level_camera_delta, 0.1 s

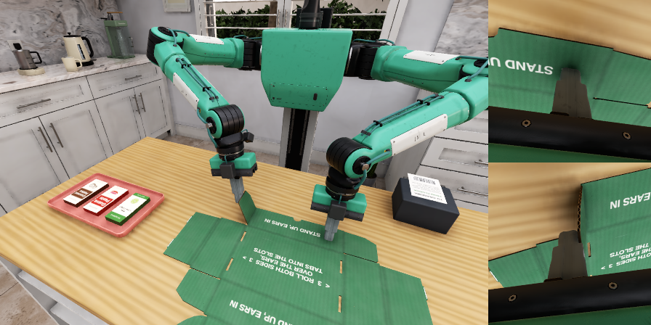R -13 410 473, 16 97 -21, 92 -22 -32, 0. L 211 455 386, -5 99 -14, 93 -1 -36, 0. Base. Camera 471, 0 53 85, 100 0 0

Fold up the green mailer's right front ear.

R540499484502501505500 L500507500501500500500 B500500500
